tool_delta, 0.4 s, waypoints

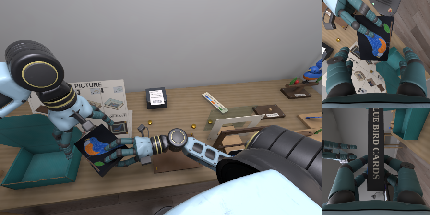R -162 441 180, -97 0 -25, 0 100 0, 17, tips 19 -17 130, 19 16 130, -19 16 130, -19 -17 130. L -210 354 211, 0 100 1, -63 1 -77, 112, tips 19 66 131, 19 -66 131, -19 -66 131, -19 66 131. Base. Head -34 49. Camera 658, 0 75 66, 100 0 0

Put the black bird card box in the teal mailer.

R500499501500500500485t500508497i500485494m500485494r500515494 L502494577499503502500i500500500m500500500r500500500 B500500500
